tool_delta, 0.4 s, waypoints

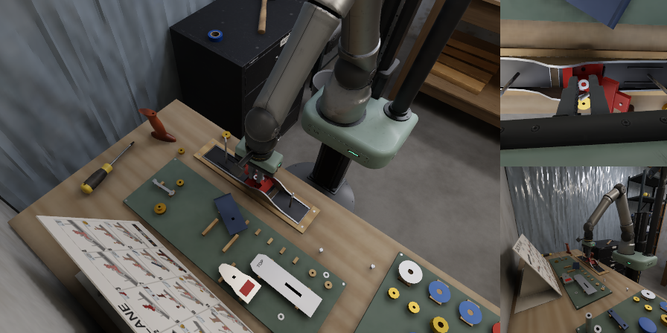R 35 740 488, -2 100 6, -85 -5 52, 13. Base. Camera 1639, 2 82 57, 100 -3 0

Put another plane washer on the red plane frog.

R500500515500500500497 B500500500
